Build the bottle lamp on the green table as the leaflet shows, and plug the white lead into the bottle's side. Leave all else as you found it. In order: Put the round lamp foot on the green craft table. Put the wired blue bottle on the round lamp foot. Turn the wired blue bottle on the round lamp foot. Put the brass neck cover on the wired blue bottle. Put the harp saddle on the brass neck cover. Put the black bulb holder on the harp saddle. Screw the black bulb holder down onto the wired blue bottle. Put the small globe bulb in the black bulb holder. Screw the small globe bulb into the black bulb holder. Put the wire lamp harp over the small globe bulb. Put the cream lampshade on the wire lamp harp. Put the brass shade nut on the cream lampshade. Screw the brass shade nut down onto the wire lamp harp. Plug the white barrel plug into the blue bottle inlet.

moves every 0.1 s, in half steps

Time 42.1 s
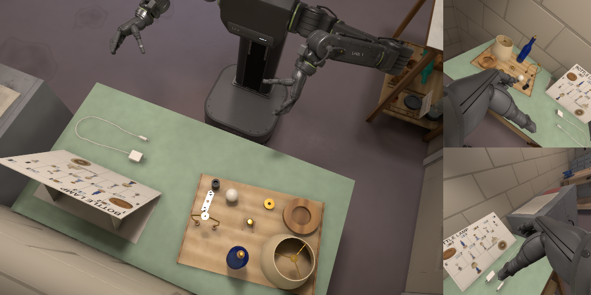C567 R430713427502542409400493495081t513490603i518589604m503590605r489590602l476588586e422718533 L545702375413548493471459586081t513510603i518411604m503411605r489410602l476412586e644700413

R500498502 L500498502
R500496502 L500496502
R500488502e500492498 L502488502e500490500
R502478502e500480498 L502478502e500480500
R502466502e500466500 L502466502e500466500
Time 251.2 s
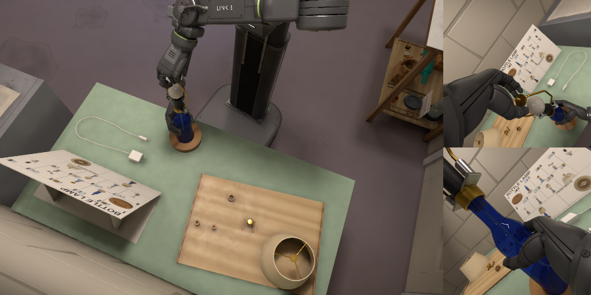C567 R476748375567506426426497433045t513508605i518566605m504566606r489568602l477575592e479736494 L474681377503600501566497575027t512484605i520443605m505445605r491464547l482465543e553608368

Lt500498500m500496500r500501504l501503503
L500498502t500497500r500501503l500501503
L500492502m500498500r500501505l501502504
L500484502t500497500m500500501r500501505l500501505
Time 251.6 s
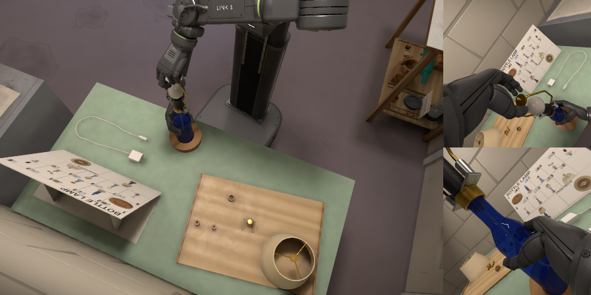C567 R476748375567506426426497433045t513508605i518566605m504566606r489568602l477575592e479736494 L474681377503600501566497575028t512482605i520441605m505441605r491465552l482467547e553608368

L503482504
L505484507l500500502
L505488507
hold
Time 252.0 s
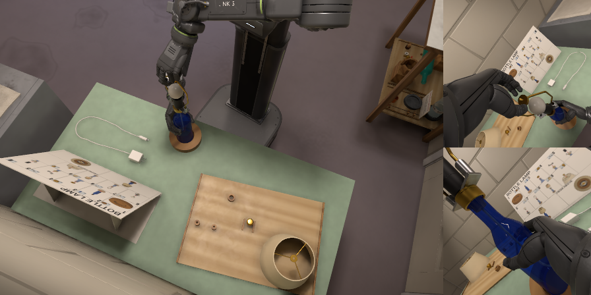C567 R476748375567506426426497433045t513508605i518566605m504566606r489568602l477575592e479736494 L474678377503600501566497575026t513480605i520441605m505442606r491466555l482467550e554607368

Lm500500499
Lt500498500i500503500m500503499
Lt500495500i500505500m500506500
Lt500495500i500505500m500505500
Lt500495500i500506500m500505500
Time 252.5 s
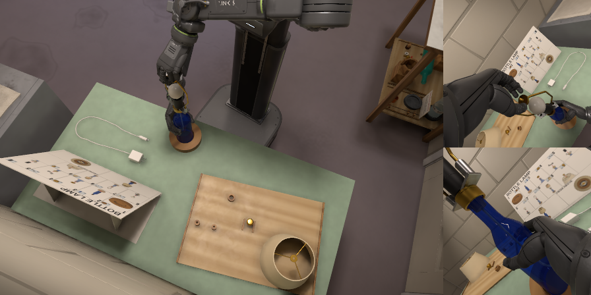C567 R476748375567506426426497433045t513508605i518566605m504566606r489568602l477575592e479736494 L474678377503600501566497575018t513476605i520445605m505446605r491466555l482467550e554607368

Lt500495500i500505500m500505500
L500500502t500496500i500506500m500505500
Lt500495500
Lt500496499i499503499m500502499
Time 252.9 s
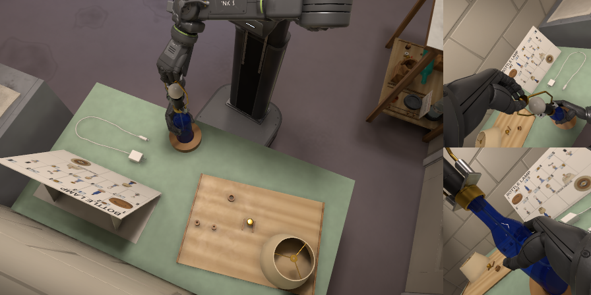C567 R476748375567506426426497433045t513508605i518566605m504566606r489568602l477575592e479736494 L474678377503600501566497575007t513471605i520452606m505452605r491466555l482467550e554607368

Lt500499500i499501500m500501500
L502504502t500499500
L502508502t500498500i500501500m500501500
L502514502t501492498i500503499m500503499r500500499l501500498
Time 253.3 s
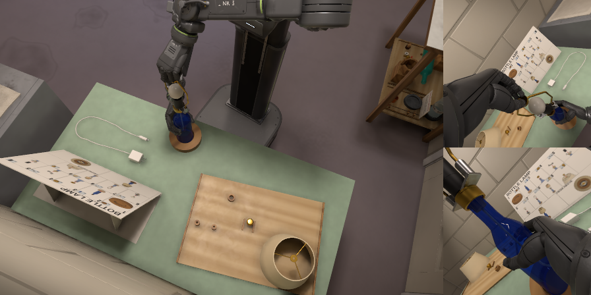C567 R476748375567506426426497433045t513508605i518566605m504566606r489568602l477575592e479736494 L474678377503600501566498575004t513469605i519453605m505453605r491466555l482467550e554607368

L502518502i500503499m500504498r500500497
L500520500t500494498m500502499
L500524500t500496499i500502500l500500498
L500524498t500497499i500501500m500499501r500499498
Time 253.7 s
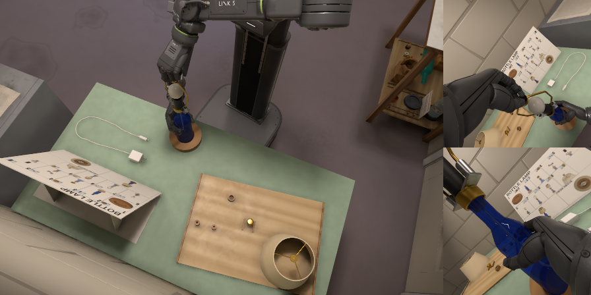C567 R477748375567506426426497433045t513508605i518566605m504566606r489568602l477575592e479736494 L474679378502600501566498575000t513468604i520455605m505456604r491466553l482467548e554607368

Lt500498500l500499499
L502518498r500499500
L502512498t500498500i500499500m500499500r500500501
L500506498l500500501
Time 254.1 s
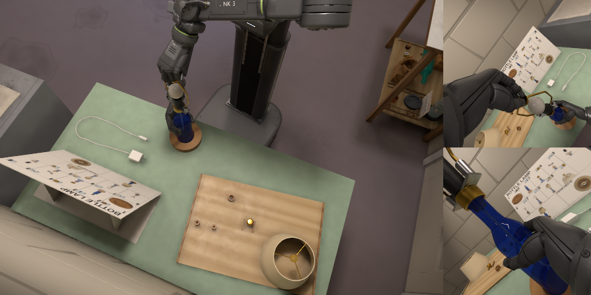C567 R477748375567506426426497433045t513508605i518566605m504566606r489568602l477575592e479736494 L474679378503600501566498575001t513468604i520454605m505454605r492465552l482466547e554607368

L500502500r500501501
L500498500r500501501
Lt500500499r500500501l501500501
L502496502r500500501
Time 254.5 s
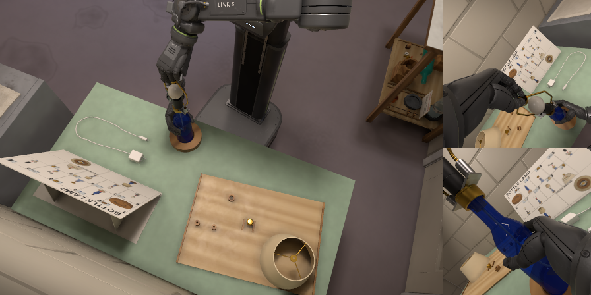C567 R476748375567506426426497433045t513508605i518566605m504566606r489568602l477575592e478736494 L474679377503600501566497575001t513467604i520454605m505454605r492466553l482467548e554607368

hold
Lt500499500i500501500r500500501
Lt499501501i500499501m500499501r500500502l500500501
hold
Rm499489497r501492499l502497501 Li500499500
Ll500501501
Rt498528497i499484498r501493499
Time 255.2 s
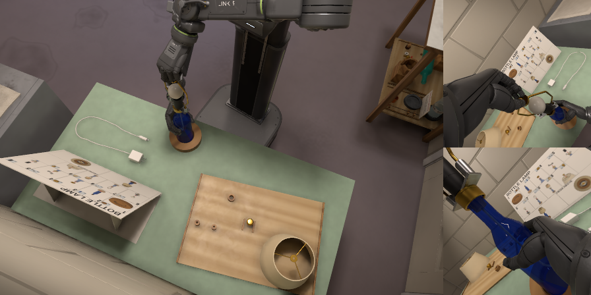C567 R476748375567506426426497433045t513508605i518566605m503566606r490568602l478575591e479736494 L474678377503600501566497575003t512469605i520453605m505453606r492466555l482467550e554607368

Rt499513500i499492500m500495499r500496500l500498501 Lt500505500i500494500m500494500
Rt500501500i501500500m501500500r499500500l499500500 Lt500509500i500490500m500490500
Rt501500500i500501500m501501500r500501500l500501500
Rt500501500i500501500m501502500r500502500l500502499
